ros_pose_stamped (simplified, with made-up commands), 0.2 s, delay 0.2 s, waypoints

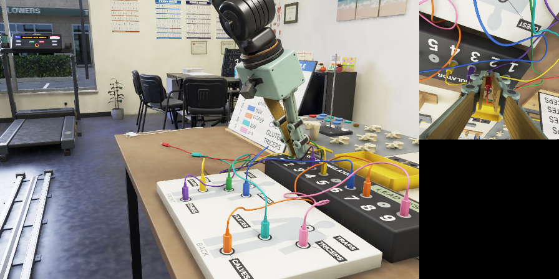R 932 -421 885, 46 8 -88, -18 98 0, 12. Base. Camera 454 -1122 1117, 33 91 -25, 94 -34 0
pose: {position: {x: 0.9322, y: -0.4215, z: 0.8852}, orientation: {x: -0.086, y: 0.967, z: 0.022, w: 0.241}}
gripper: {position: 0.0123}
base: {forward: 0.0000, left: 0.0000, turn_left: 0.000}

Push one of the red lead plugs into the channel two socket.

pose: {position: {x: 0.9322, y: -0.4215, z: 0.8797}, orientation: {x: -0.086, y: 0.967, z: 0.022, w: 0.241}}
gripper: {position: 0.0000}
base: {forward: -0.0001, left: -0.0002, turn_left: 0.000}
